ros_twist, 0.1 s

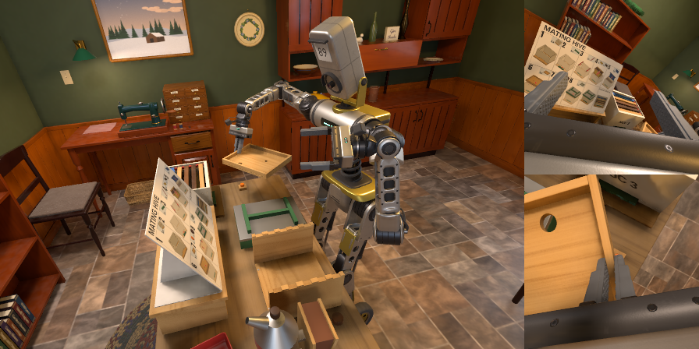R 377 -370 218, 34 18 -92, 46 -89 -1, 10. L 395 254 488, 83 -56 -7, -49 -78 39, 110. Base. Camera 787 842 826, -35 -79 -51, -90 43 -5

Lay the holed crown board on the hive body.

right_twist: {linear: {x: 0.018, y: -0.009, z: 0.001}, angular: {x: 0.00, y: 0.00, z: 0.00}}
right_gripper: {position: 0.000}
left_twist: {linear: {x: 0.000, y: 0.000, z: 0.000}, angular: {x: 0.00, y: 0.00, z: 0.00}}
left_gripper: {position: 0.110}
cmd_vel: {linear: {x: 0.000, y: 0.000}, angular: {z: 0.00}}
